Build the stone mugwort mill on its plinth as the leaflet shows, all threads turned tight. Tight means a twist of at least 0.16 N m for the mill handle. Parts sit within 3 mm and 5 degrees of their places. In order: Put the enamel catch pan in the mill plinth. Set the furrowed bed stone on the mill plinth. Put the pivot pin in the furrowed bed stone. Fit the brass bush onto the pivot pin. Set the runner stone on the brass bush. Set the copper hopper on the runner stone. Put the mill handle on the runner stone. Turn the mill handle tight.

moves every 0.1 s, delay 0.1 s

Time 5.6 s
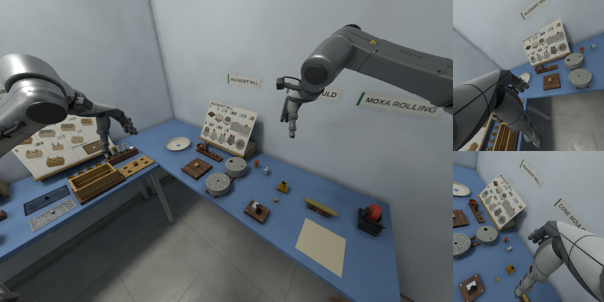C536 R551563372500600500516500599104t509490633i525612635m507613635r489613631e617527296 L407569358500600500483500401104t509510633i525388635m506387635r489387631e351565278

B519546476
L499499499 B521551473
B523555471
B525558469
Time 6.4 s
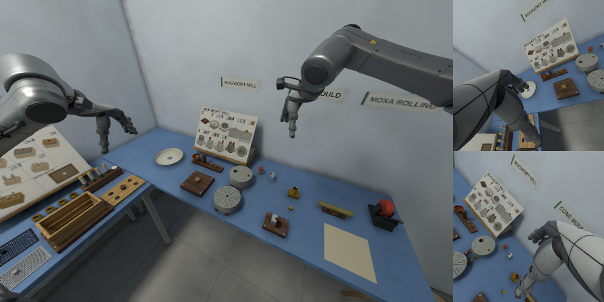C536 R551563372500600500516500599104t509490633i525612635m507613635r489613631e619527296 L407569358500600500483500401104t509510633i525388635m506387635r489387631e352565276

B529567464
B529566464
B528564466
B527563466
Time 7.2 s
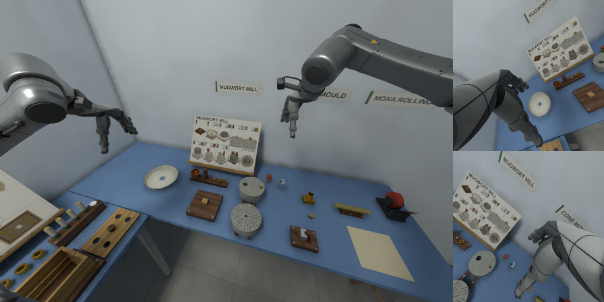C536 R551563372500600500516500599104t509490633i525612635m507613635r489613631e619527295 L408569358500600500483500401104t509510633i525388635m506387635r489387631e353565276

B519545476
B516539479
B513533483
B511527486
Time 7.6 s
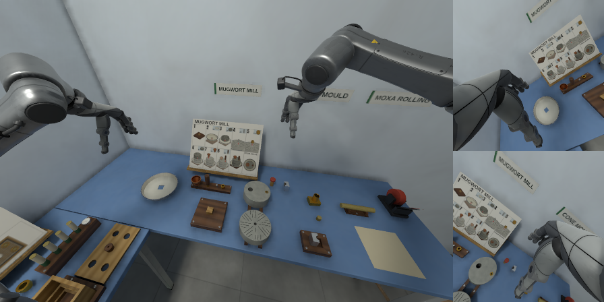C536 R552563372500600500516500599104t509490633i525612635m507613635r489613631e618527295 L408569358500600500483500401104t509510633i525388635m506387635r489387631e351565279

B509521489
B506514492
B502507496
hold
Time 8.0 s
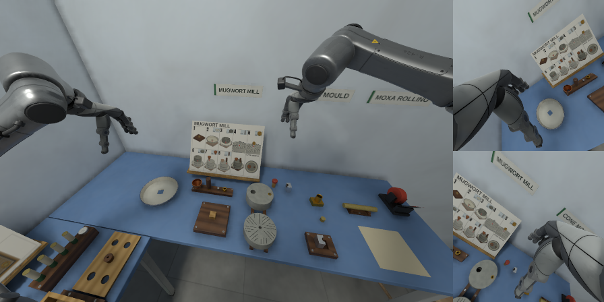C536 R552563372500600500516500599104t509490633i525612635m507613635r489613631e618527295 L408569358500600500483500401104t509510633i525388635m506387635r489387631e351565278

hold
hold
hold
hold
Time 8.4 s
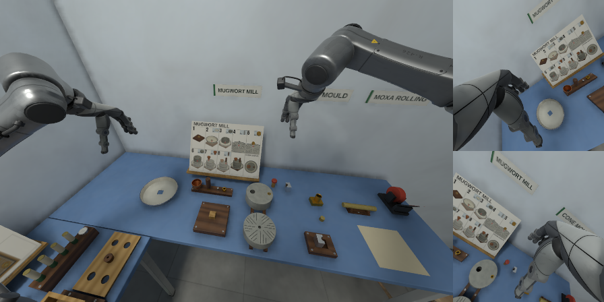C535 R551563372500600500517500599104t509490633i525612635m507613635r489613631e617527296 L407568358500600500483500401104t509510633i525388635m506387635r489387631e350565280

hold
hold
hold
hold
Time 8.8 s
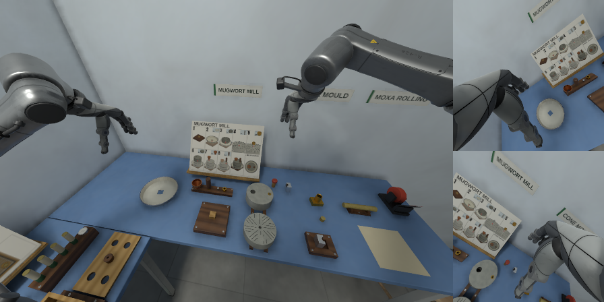C536 R551563372500600500516500599104t509490633i525612635m507613635r489613631e617527296 L407569358500600500483500401104t509510633i525388635m506387635r489387631e350565279

hold
hold
Lr499511501
Lr499545493
Li501500500r500563468
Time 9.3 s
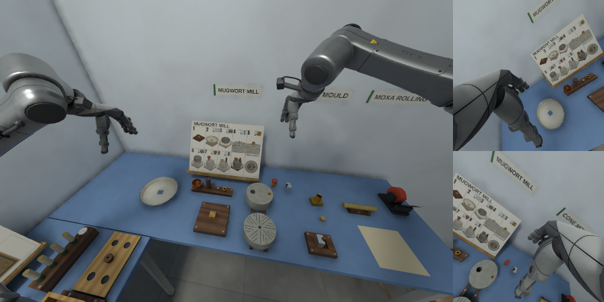C536 R551563372500600500516500599104t509490633i525612635m507613635r489613631e617527296 L407569358500600500483500401104t509510633i525388635m506387635r488395632e350565279

Lr501551444
Lr502522452
hold
Lr500500492
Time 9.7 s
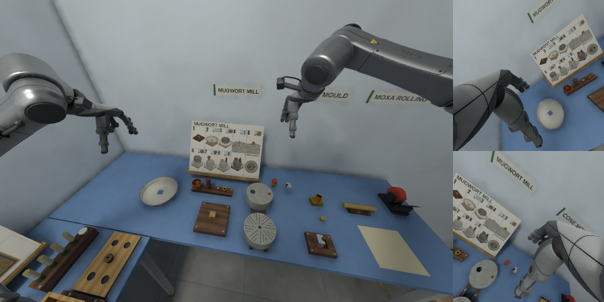C536 R551563372500600500516500599104t509490633i525612635m507613635r489613631e617527296 L407569358500600500483500401104t509510633i526388635m506387635r489457576e350565279

Lr500500497
hold
Rr500489501
Rr499455493
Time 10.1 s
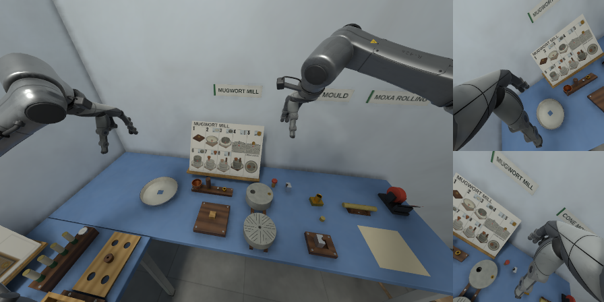C536 R551563372500600500516500599104t509490633i525612635m507613635r489613631e617527296 L407569358500600500483500401104t509510633i526388635m506387635r489457571e350565279

Ri501500500r499437468
Rr500449443
Rr500478451
Rr501497475
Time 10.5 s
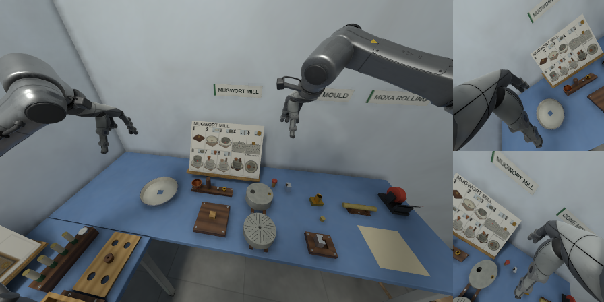C536 R551563372500600500516500599104t509490633i526612635m507613635r488546597e617527296 L407569358500600500483500401104t509510633i526388635m506387635r489457571e350565279

Rr501501493
Rr501500498
R500500498500500501500
R497501496499500503500
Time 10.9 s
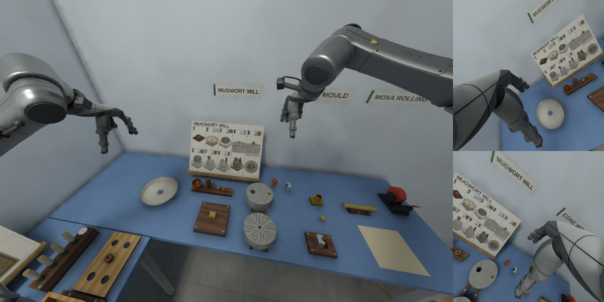C536 R551563372500600500516500599104t509490633i526612635m507613635r489544571e617527296 L407569358500600500483500401104t509510633i526388635m506387635r489457571e350565279

R491503494498501508500
R485506490497501514500e504510500
R479507486495502519500e505511499
R473506482493503524500e507516498
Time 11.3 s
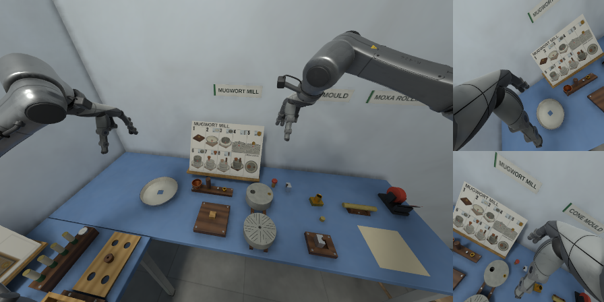C536 R545565369485599496517507598104t509490633i526612635m507613635r489543571e618530296 L407569358500600500483500401104t509510633i526388635m506387635r489457571e350566279

R468503478490505530500e510523497
R466497475486507535500e511525496
R466489473483509539500e512527494
R468481472479512543500e514530491
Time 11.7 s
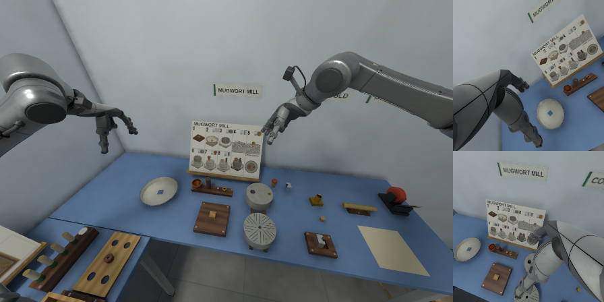C536 R527564358436575483516535592104t509490633i526612635m507613635r489543571e623540293 L407569358500600500483500401104t509510633i526388635m506387635r489457571e350565279

R473470474473514547500e515533489
R482460478467516550500e515535487
R494453485462518552500e516535484
R505449494456520554500e514537483
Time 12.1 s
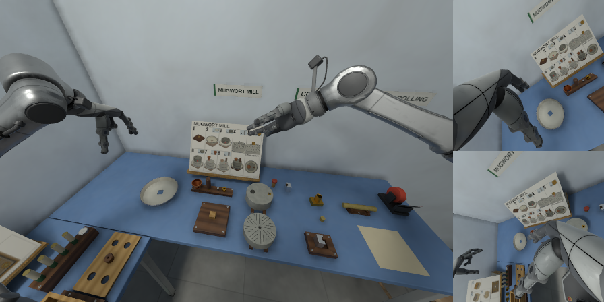C536 R516545349401506485494577563104t509490633i526612635m507613635r489543571e630553287 L407569358500600500483500401104t509510633i526388635m506387635r489457571e350566279

R512453506450520555500e510540485
R515464518446520555500e504540490
R518479526444519553500
R525495530442517553500
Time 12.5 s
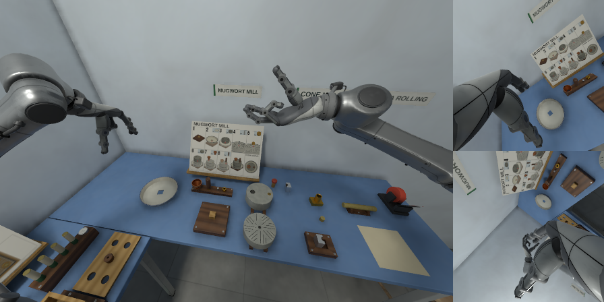C536 R523527358429441538438578507104t509490633i526612635m507613635r489543571e633567282 L407569358500600500483500401104t509510633i526388635m506387635r489457571e350566280

R532510532440515554500
R536526530440514554500
R537542526440513554500
R535556519441513553500e496536487
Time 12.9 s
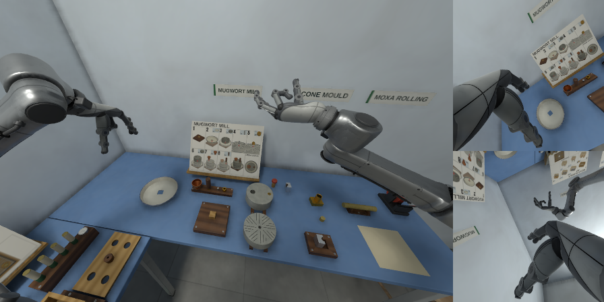C536 R540538374485470594401501484104t509490633i526612635m507613635r489543571e632583277 L407569358500600500483500401104t509510633i526388635m506387635r489457571e350566280

R531567511442514552500e496533486
R526573502445516550500e496531485
R521577492448518546500e496529485
R516576483451519542500e496526485
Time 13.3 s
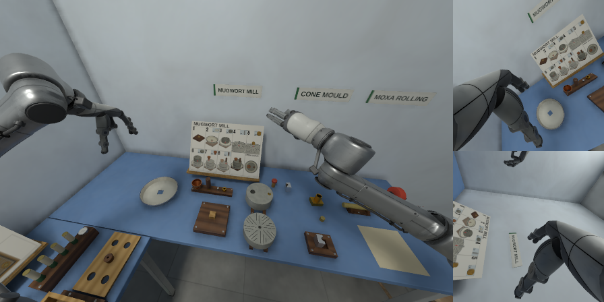C536 R551572376500547588428439533104t509490633i526612635m507613635r489543571e631595271 L407569358500600500483500401104t509510633i526388635m506387635r489457571e350565280

R511573475455520538500e496524485
R508567470459521533500e496521485
R505560467462521528500e495518488
R504553465466520523500e496515488
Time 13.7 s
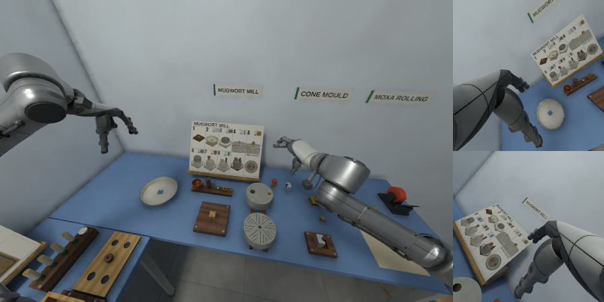C536 R554600365487584552472446580104t509490633i526612635m506613635r489543571e630603265 L407568358500600500483500401104t509510633i526388635m506387635r489457571e350565280

R503545466470518519500e497513489
R501537468475516515500e497511491
R501530471479514511500
R501522477483511507500
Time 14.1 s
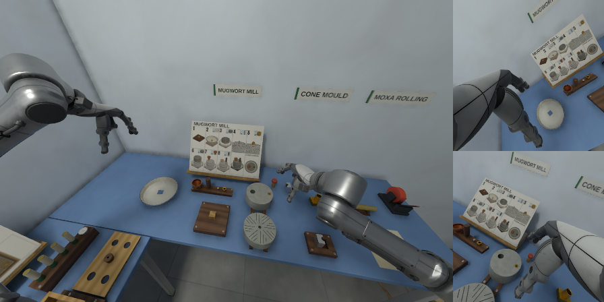C536 R554619350471594520506480598104t509490633i526612635m506613635r489543571e629609259 L407569358500600500483500401104t509510633i526388635m506387635r489457571e350565280

R501515483488508505500
R501509489493505502500
R501504494
R500500498499500500500
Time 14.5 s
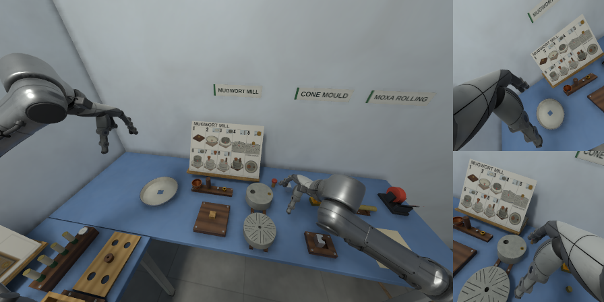C536 R554625343467594509517496598104t509490633i526612635m507613635r489543571e628612257 L407569358500600500483500401104t509510633i526388635m506387635r489457571e350565280

hold
R501499499
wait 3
R501498498
hold
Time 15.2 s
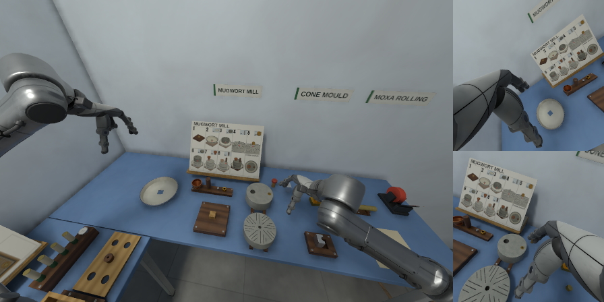C536 R554625343467594509517497599104t509490633i526612635m507613635r489543571e628612257 L407569358500600500483500401104t509510633i526388635m506387635r489457571e350565280

hold
R500501497500500501500 L501506503500501500500t500497501i500501501m500501500
R500504495500500502500 L502515509499502500500t501494501i500505501m500504500
R500507494501500503500 L502526516499503500500t501491501i500508501m500508500
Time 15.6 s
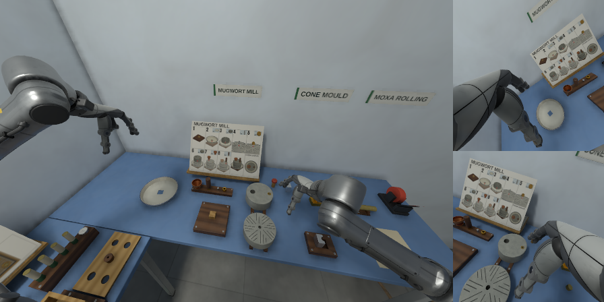C535 R554626342466594509517497599104t509490633i526612635m507613635r489543571e628613256 L408572360500600499482499402101t509507634i526391636m506389635r489457571e350567281

R499508492501500503500 L502533522499504501500t502490500i500509500m500510500
R498511490501500504500 L503540526499505501500t502491499i500503498m500510500
R498513489501500505500 L503544529499505501500t501491500i500502498m500510500
R498516487501500506500 L503546530499505501500t501491500i500503499m500510500
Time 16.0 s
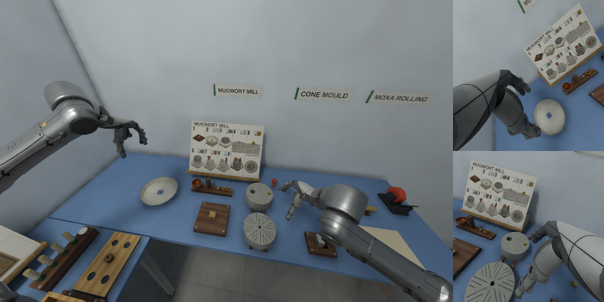C536 R553630339460591510517496598104t509490633i526612635m507613635r489543571e628617248 L408589372499600496475496403077t511494634i525400636m506402635r489457571e354575285

R497518485501499506500 L503545530499506501500t502490500i500507500m500511500
R498520485501499506500 L503545529499506501500t502490500i500509500m500511500
R498522486501500506500 L504545530500505500500t502490500i500510500m500511500
R498523488501500506500 L504546530500505500500t501491500i500510500m500510500
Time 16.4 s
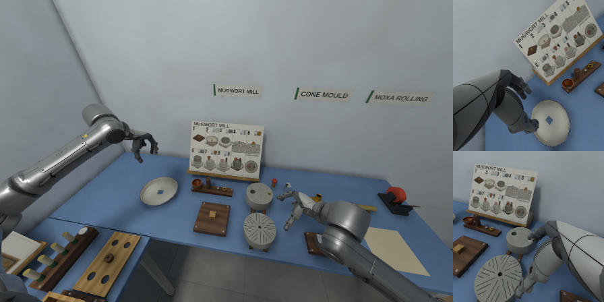C536 R551639333453587511517497599104t509490633i526612635m507613635r489543571e626623236 L409609385498600494467493406053t513482634i525410636m506416635r489457571e360585292

R498523490501500505500e495509479 L503546530499505501500t501491500i500511500m500510500
R499521494 L502546530499506501500t501491500i500511500m500511500
R500520496 L503545530499506501500t501491500i500511500m500505500
R500517498500500501500 L503545530500505501500t500498500i500506500m500505500
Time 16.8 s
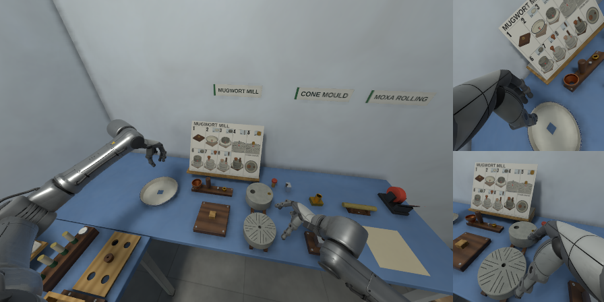C536 R551647331449585512517496599104t509490633i526612635m507613635r489543571e624625230 L410626397497600491460490409031t515472634i525423636m506428635r489457571e367592298

R500514498 L503546530500505501500t500497500i500506500
R501511498 L503547528500505501500t500497499i500503499m500503499
R501509499 L503546525500505501500t501486496i499508497m500507497r500499498
R500507499 L502543517500503501500t500499500i500502500m501500500r501500500
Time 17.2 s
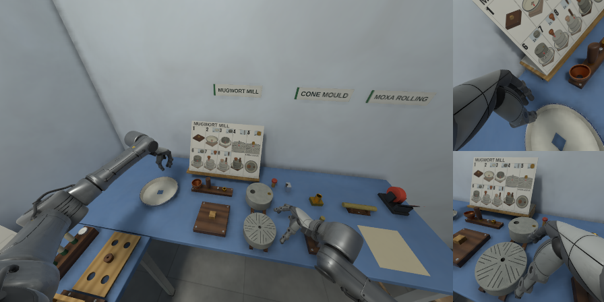C536 R551654330448585512517497599104t509490633i526612635m507613635r489543571e622628226 L411649411495599489452488413016t516465633i525432634m506433634r489456571e382599309

R500505499 L501539509t500497500i500502500m500502500r501500500
R500503499 L500530502t500490497i499506499m500505498r500500498
R500502499 L500520499t499502500i500499500m500499500r499500501
R500502499 L500512499t499507502i501497501m500496502
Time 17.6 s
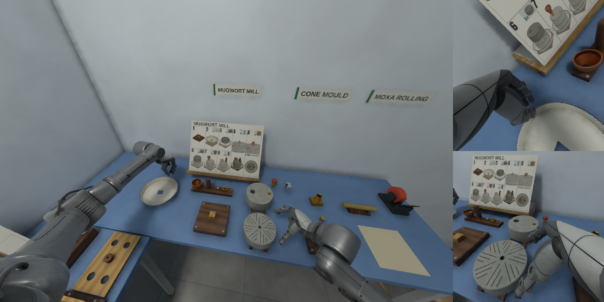C536 R550656330448585512517497599104t509490633i526612635m507613635r489543571e621629226 L412663413494599489452488413006t517458631i525436634m507437633r489456570e388603311

R501502499 L501507499r500500502
Lm500498501
hold
hold
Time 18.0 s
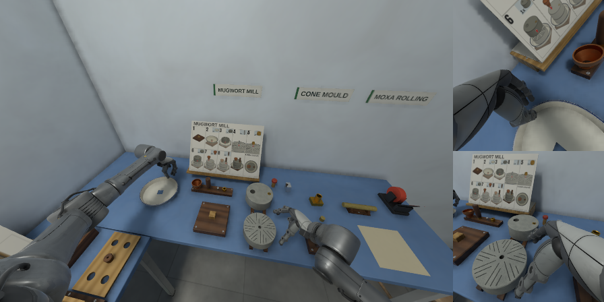C536 R551656330448585512517497599104t509490633i526612635m507613635r489543571e621629225 L412665413494599489452488413020t516467634i526432635m507432635r489456572e389604311

L500499499500501500500
L500500499
R500499499 L501505499500500500500
L501512499
L501516499
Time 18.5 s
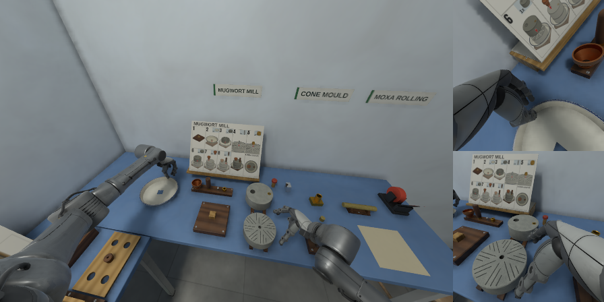C536 R551656330448585512517497599104t509490633i526612635m507613635r489543571e621629225 L412666414494599489451488414020t516467634i526432635m507432635r489456572e390604312

L501518499
L501517499
L501514499
L501508499
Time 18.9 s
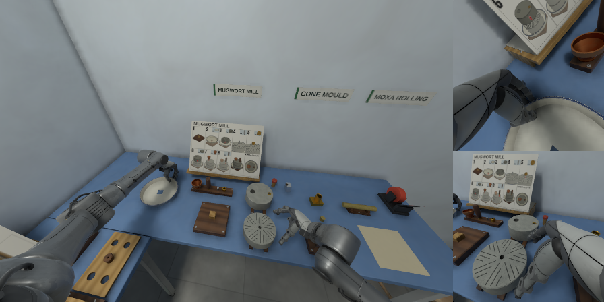C536 R551656330448585512517497599104t509490633i526612635m507613635r489543571e621629225 L412675414494599489451488414020t516467634i526432635m507432635r489456572e394607312

hold
hold
hold
Lt501496500i500502500m500503500
Lt501494500i500504500m500505500
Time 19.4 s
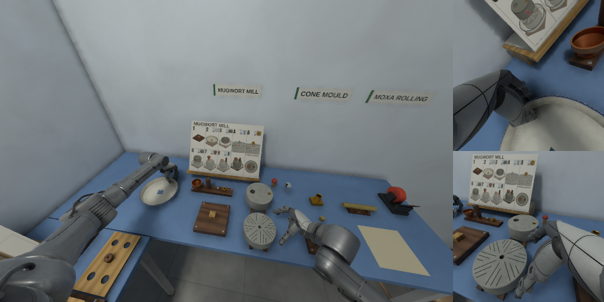C536 R550656330448585512517497599104t509490633i526612635m507613635r489543571e621629226 L412676414494599490451488414019t516467634i526433635m507432635r489456572e394608313

Lm500505500
Lt501494500i500504500m500505500
Lt501493500i500504501m500505500
L501501499t501493499i500504500m500505500
